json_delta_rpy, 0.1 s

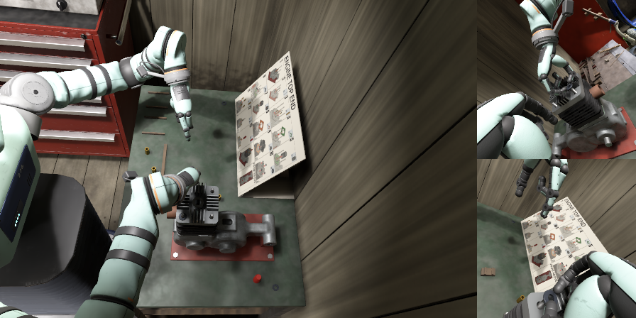R 488 34 1047, -2 13 -99, 71 70 8, 7, tips 15 26 90, 15 51 92, 6 38 53. L 473 187 1082, 8 -20 -98, -37 90 -21, 41, tips 12 -2 105, 12 -76 105, 5 -36 62. Base. Camera 512 -331 1797, 12 51 -85, 99 -2 13

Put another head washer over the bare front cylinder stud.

{"right": {"position": {"x": -0.9, "y": 0.0, "z": -3.4}, "rotation": {"roll": -0.2, "pitch": 0.6, "yaw": 0.0}, "grip": 0.00}, "left": {"grip": 0.52}}
